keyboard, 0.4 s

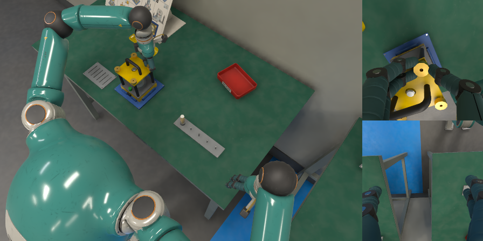R 184 764 138, 0 100 1, -76 -1 65, 126, tips 0 -75 146, 12 74 147, -12 74 147. L -143 815 663, 0 100 0, 36 0 -93, 14, tips 0 16 145, 12 -15 146, -12 -15 146. Base. Camera 968, -2 89 46, 100 2 0

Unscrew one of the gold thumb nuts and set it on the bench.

L> d1 r1 w1 q29 x14 thumb 0 -1 0
